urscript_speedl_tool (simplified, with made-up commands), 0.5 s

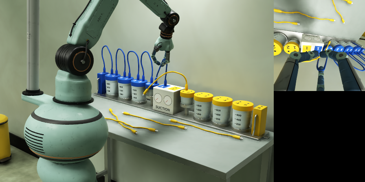R 123 390 1909, -13 95 27, -50 -30 81, 39, tips 0 -12 141, 8 4 140, -50 37 150. Base. Camera 676, 0 27 96, 100 0 0

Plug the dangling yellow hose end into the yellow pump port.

speedl(in_tool([-0.046, -0.053, 0.028, 0.19, 0.24, -0.06]), a=5)
rq_move(207)
set_thumb([0.000, -0.041, 0.026])
set_index([0.045, 0.026, 0.038])
set_middle([-0.076, 0.057, 0.008])
set_base([0.000, 0.002, 0.003])
